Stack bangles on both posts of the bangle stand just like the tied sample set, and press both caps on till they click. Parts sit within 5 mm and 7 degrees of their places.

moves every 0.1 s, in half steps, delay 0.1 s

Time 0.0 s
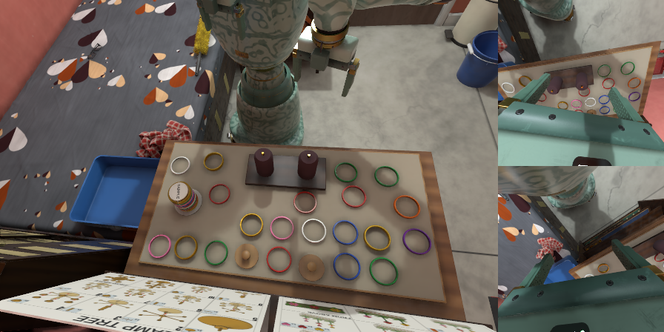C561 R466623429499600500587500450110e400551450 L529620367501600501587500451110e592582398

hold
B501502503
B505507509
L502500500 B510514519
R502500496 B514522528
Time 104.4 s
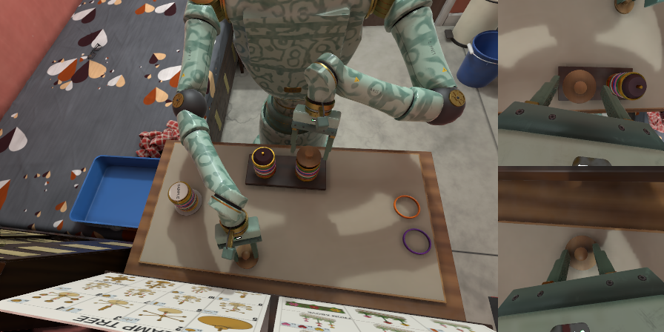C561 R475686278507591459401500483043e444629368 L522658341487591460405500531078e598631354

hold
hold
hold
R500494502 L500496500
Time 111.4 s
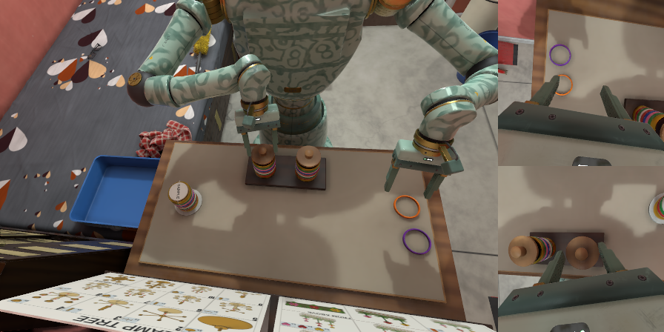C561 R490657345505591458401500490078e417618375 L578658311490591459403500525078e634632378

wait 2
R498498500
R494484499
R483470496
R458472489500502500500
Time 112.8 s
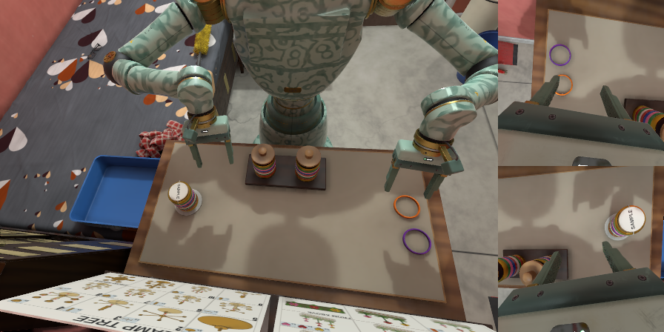C561 R453653334503591458400500494078e393616400 L578658311490591459403500525078e634632378

R400504470500504500500
R414508474
R433512482498502500500
R458516489
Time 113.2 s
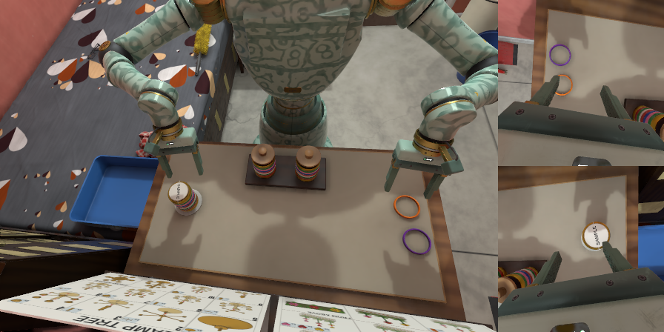C561 R432655327502591458400500496078e388616408 L578658311490591459403500525078e634632378

R477516495
R492510499500502502500
hold
hold
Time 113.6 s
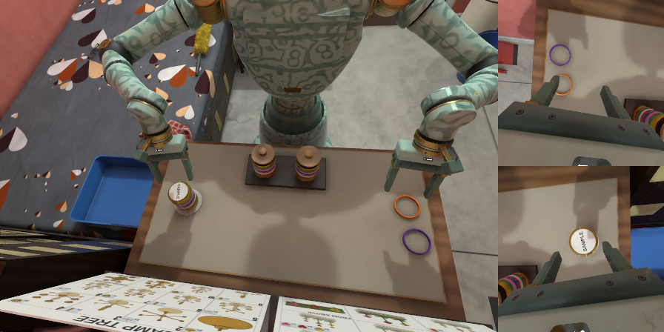C561 R429658327501591458400500497078e388617409 L578658311490591459403500525078e634632378

hold
hold
hold
hold
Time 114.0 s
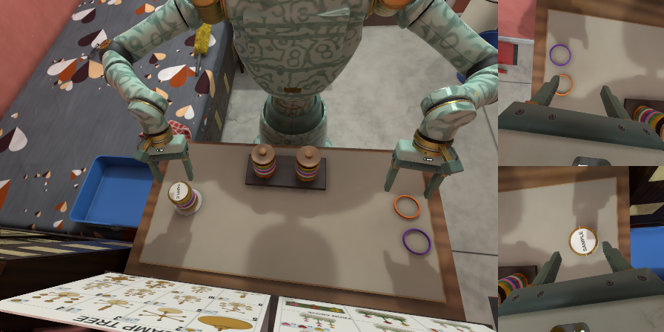C561 R429658327501591458400499497078e388617409 L578658311490591459403500525078e634632378

hold
hold
hold
hold
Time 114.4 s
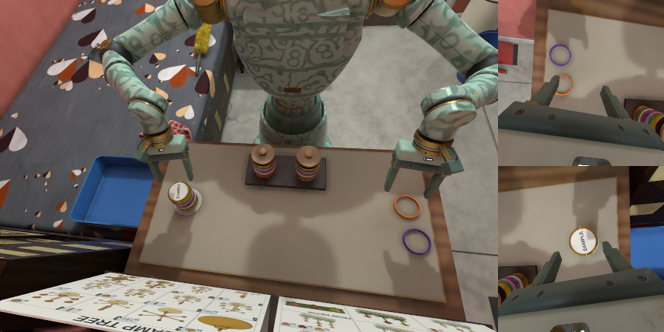C561 R429658327501591458400499497078e388617409 L578658311490591459403500525078e634632378

done
